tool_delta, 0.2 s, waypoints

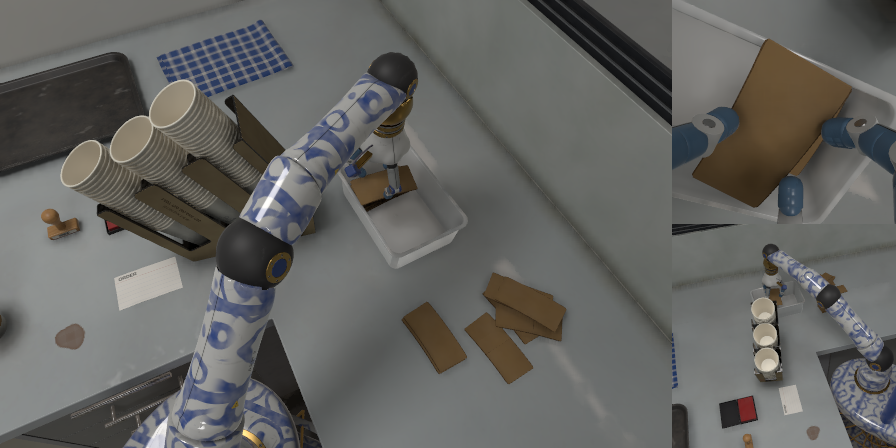R 68 705 535, -1 100 5, -35 -5 94, 56, tips 0 -41 147, 27 21 146, -25 20 145. Base. Camera 831, -2 86 52, 100 3 0

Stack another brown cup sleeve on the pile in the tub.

R500523501498500488485t500513497i493491497m504492498 B500500500
